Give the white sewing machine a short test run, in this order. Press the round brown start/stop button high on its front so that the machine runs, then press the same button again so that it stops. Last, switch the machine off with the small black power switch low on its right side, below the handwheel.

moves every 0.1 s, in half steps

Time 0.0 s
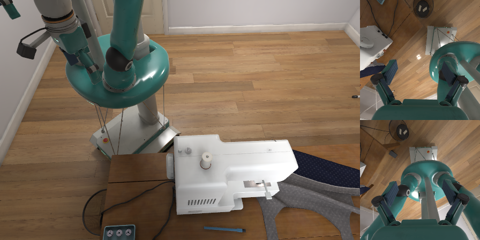C555 R373585408500600500426500567096e360565468 L437601359500600500426500567096e467565420

R500498500 L500498500500500500460
L512498500498498500460
L532496501496494502460
L556496502494490502460
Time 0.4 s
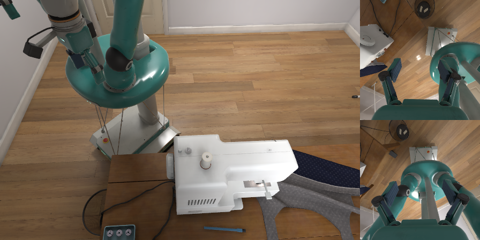C555 R373585408500600500426500567096e360565468 L441601359499600498424501565075e468565422

L572496503492486504460
L586498501490484504460
L596498500488482504460
L602500500488482502461
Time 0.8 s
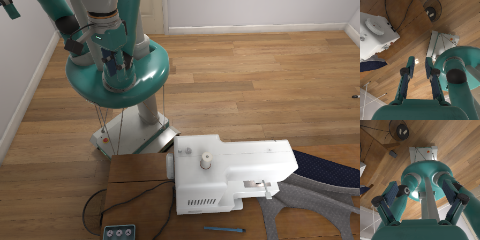C555 R373585408500600500426500567096e360565468 L461601359496599490417502555018e464564432

L604502498488480502500
L604504496488480504500
L604504494488480504500
L606508494488480502500
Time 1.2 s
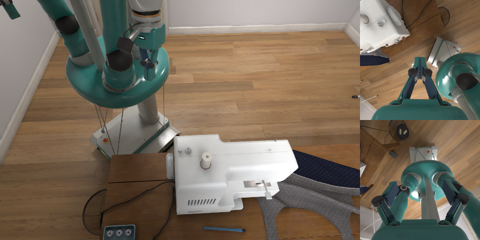C555 R373585408500600500426500567096e360565468 L483602358495598481409504542000e451561430

L606512492488482502500
L604516490488482502500
L605518488488480504500
L603520486488480504500
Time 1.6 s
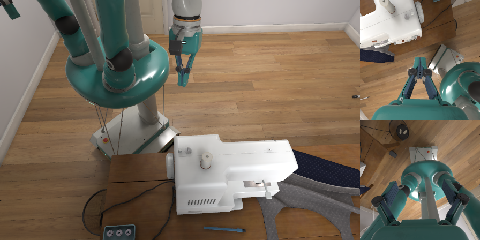C555 R373585408500600500426500567096e360565468 L505606356495596472404504528000e451562417

L603524484488480502500
L601528482488480502500
L599532480488480504500
L597536476488480504500
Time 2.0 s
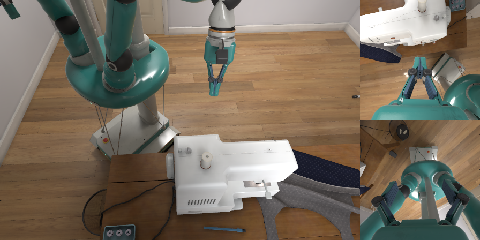C555 R373585408500600500426500567096e360565468 L527612352498593463401503514000e463566408

L593540474488480504500
L587540473488480504500
L577538475490482504500
L563534476490486502500
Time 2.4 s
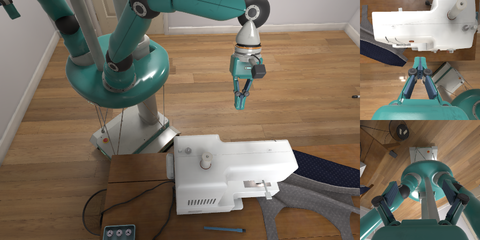C555 R373585408500600500426500567096e360565468 L545621347500590456400500500000e478574402

L547528480492490502500
L529518487494492500500
L512506494498496500500
L502498498
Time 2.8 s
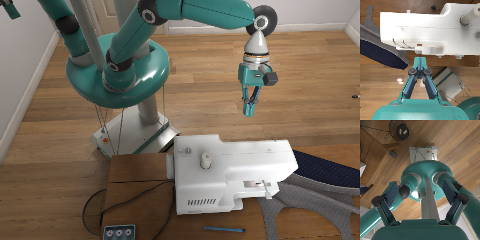C555 R373585408500600500426500567096e360565468 L550624344502588453400500496000e483578401

hold
hold
hold
hold
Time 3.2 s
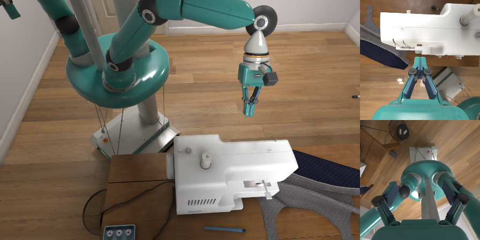C555 R373585408500600500426500567096e360565468 L550624344502588453400500496000e483578401

L500496500
hold
hold
L500500500
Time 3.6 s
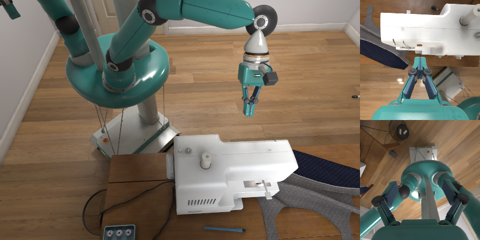C555 R373585408500600500426500567096e360565468 L550624344502588453400500496000e483578401

L500516498
L500534496
L500550494
L502562492
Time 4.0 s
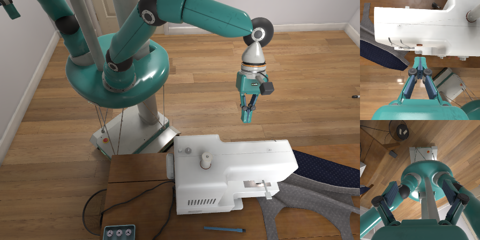C555 R373585408500600500426500567096e360565468 L550633343502588453400500496000e483579400

L502566488
L503562482
L503544476
L501524472
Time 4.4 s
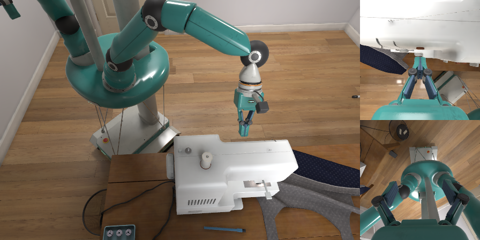C555 R373585408500600500426500567096e360565468 L550645339502588453400500496000e486581398

L501508476
L501500482
L501498484
L501498486
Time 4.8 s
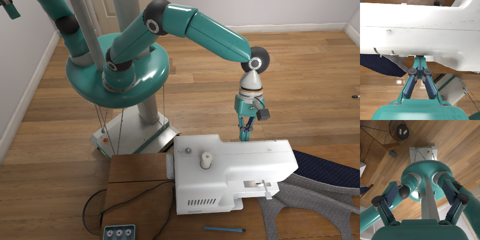C555 R373585408500600500426500567096e360565468 L550645335502588453400500496000e487583396

hold
hold
hold
L500498504
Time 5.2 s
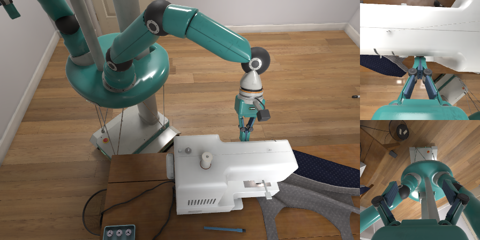C555 R373585408500600500426500567096e360565468 L550645335502589454400500496000e487584396

L500498512
L499498518
L499496518500498500500
hold
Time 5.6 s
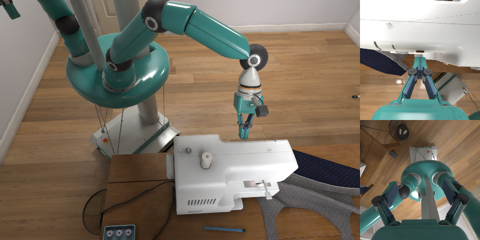C555 R373585408500600500426500567096e360565468 L550645338502588453400500495000e486582397

hold
L502500496
L502500490
L501498486
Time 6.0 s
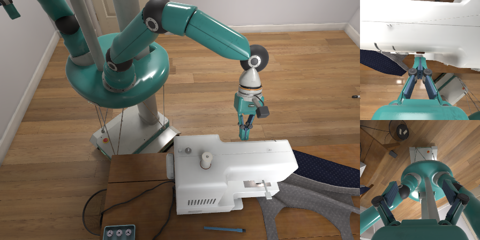C555 R373585408500600500426500567096e360565468 L551645336502588453400500495000e486582397

L501496486
L500498488
L500498490
L500498492
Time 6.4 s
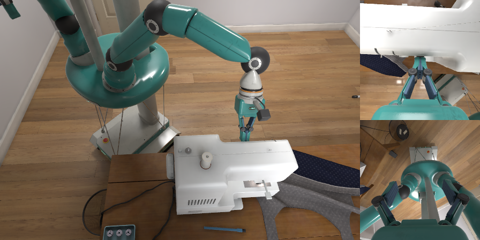C555 R373585408500600500426500567096e360565468 L551645335502589454400500495000e487583396

hold
hold
L500498506
L497494518
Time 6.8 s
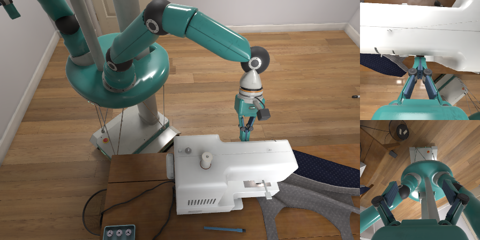C555 R373585408500600500426500567096e360565468 L550645335502588453400500495000e487583396

L491474532502500496500
L478450539508498492500
L457432530510498490500
L435430515512498488500
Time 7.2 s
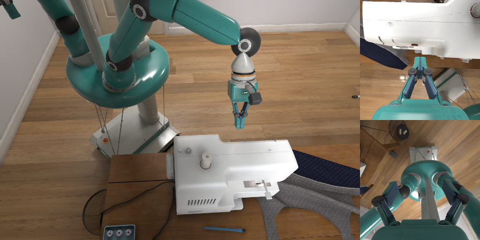C555 R373585408500600500426500567096e360565468 L544635342508590458400506494000e478576400

R500498500 L420436501513496486500
L412446490512496488500
L407458484512496488500
L405470478514498489500
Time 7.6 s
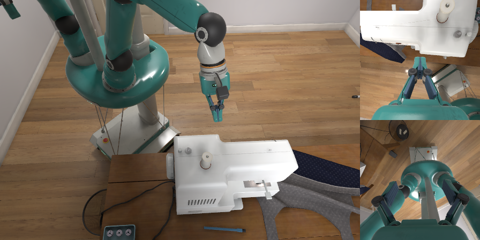C555 R373585408500600500426500567096e360565468 L524624340519593467402517492000e463566407

L401480472512498488500
L401490468512496488500
L405502464512496488500
L408512460512496488500
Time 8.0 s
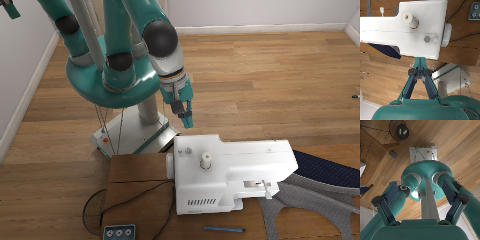C555 R373585408500600500426500567096e360565468 L503623333528593476404527492000e459564413

L412526456512498488500
L416536455510498488500
L424550453510496490500
L434562453512496490500
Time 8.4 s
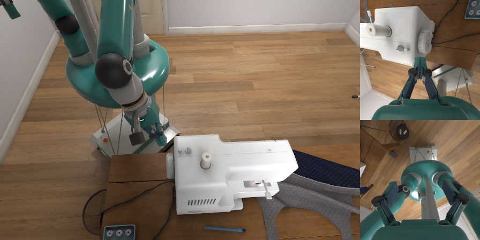C555 R373585408500600500426500567096e360565468 L485633323537592485407536493000e460567404

L446574454512496488500
L458582456510498488500
L472588461510498488500
L485592465512498488500
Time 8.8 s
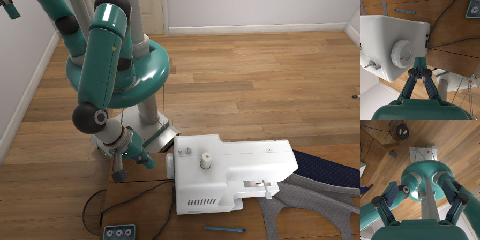C555 R373585408500600500426500567096e360565468 L477651314546589495411546494000e458574387

L497598470512496488500
L505598472510496488500
L515598479506498490500
L523596483504500494500
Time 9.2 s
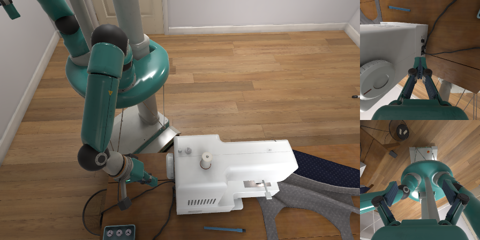C555 R373585408500600500426500567096e360565468 L479673308553585503415553496000e456586370

L526590489
L526580493
L522562497
L518544499
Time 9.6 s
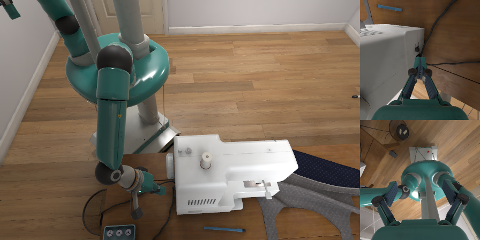C555 R373585408500600500426500567096e360565468 L484690307553585503415553496000e457596362

L510522500
hold
hold
hold
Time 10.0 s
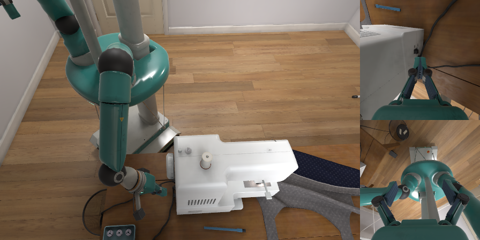C555 R373585408500600500426500567096e360565468 L485691307553585503415553496000e458597361

hold
hold
L510504500
L520510503
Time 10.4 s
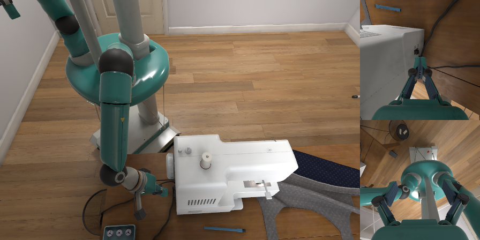C555 R373585408500600500426500567096e360565468 L486692307553585503415553496000e458598361

L526516503
L526518503
L522520501
L516520501
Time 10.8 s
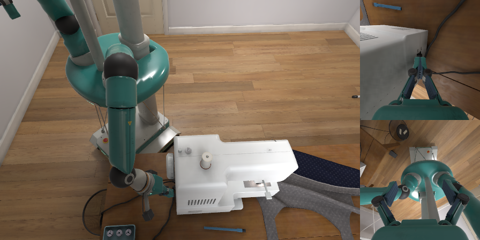C555 R373585408500600500426500567096e360565468 L491697307553585503415553496000e461600360

L508516500
L502514500
L500514502
L502514502
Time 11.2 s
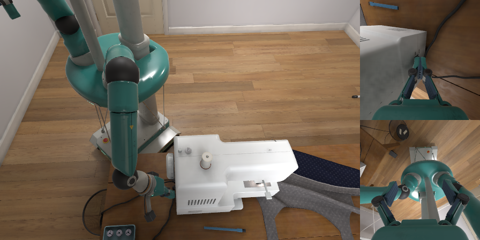C555 R373585408500600500426500567096e360565468 L491700307553585503415553496000e461602359

L502512500
L504512500
L504506500
hold
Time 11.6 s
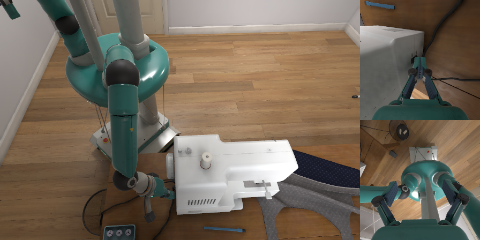C555 R373585408500600500426500567096e360565468 L491703307553585503415553497000e461604358

hold
hold
L506500500
L506502500
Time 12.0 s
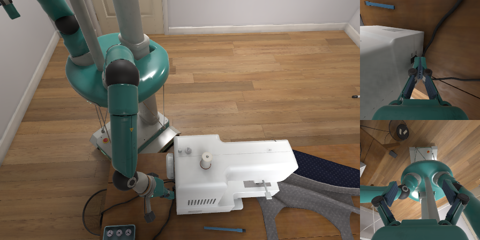C555 R373585408500600500426500567096e360565468 L491703307553585503415553496000e461604358

hold
hold
L496488500
L484470501500500500540
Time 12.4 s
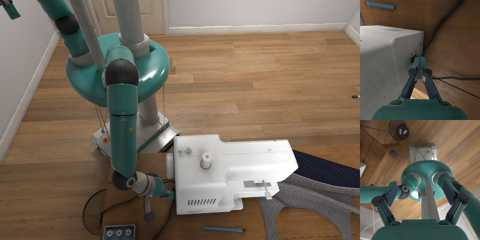C555 R373585408500600500426500567096e360565468 L490701307553585503415553496000e461604358

L462456502500500500540
L442450508500500500540
L429446515500500500540
L429440525500500500540
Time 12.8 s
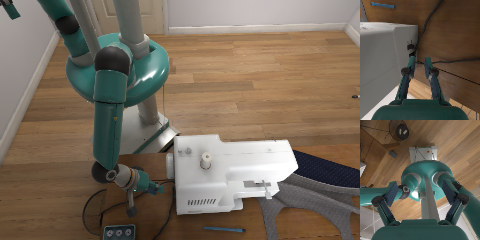C555 R373585408500600500426500567096e360565468 L477691309553585502415553497028e456596362

L437438533500500500540
L446444538500500500540
L461458530500498500540
L475472523502498500533
